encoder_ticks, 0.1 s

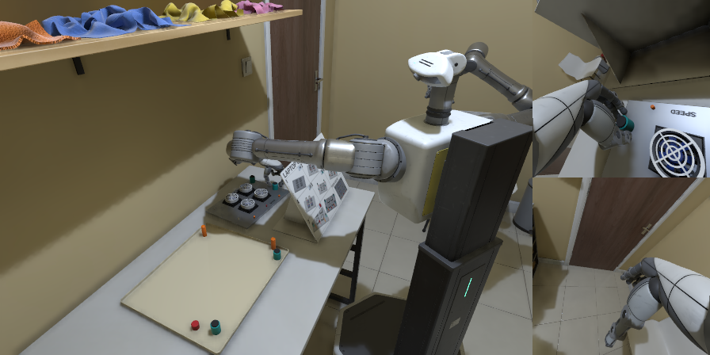R joints -14 84 52 128 90 -91 31, 426 -522 362, 0 0 -100, 100 0 0, 104, tips 9 -10 133, 25 112 135, 7 113 135, -11 113 131. L joints 75 58 -101 68 -34 65 73, 623 250 41, -1 1 -100, 31 95 0, 33, tips 15 -26 134, 26 -75 135, 7 -75 135, -11 -43 71. Torso joints 668. Base. Camera -539 856 819, 78 -38 -49, -46 -89 -5
1883,3007,2635,3505,3072,1012,2396,104,9,-10,133,25,112,135,7,113,135,-11,113,131,2897,2704,900,2820,1658,2782,2873,33,15,-26,134,26,-75,135,7,-75,135,-11,-43,71,668,0,0,2048

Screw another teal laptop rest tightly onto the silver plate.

1884,3008,2632,3504,3072,1014,2396,104,9,-10,133,25,112,135,7,113,135,-11,113,131,2889,2737,905,2872,1664,2696,2955,33,14,-26,134,26,-75,135,7,-75,135,-11,-44,71,667,0,0,2048
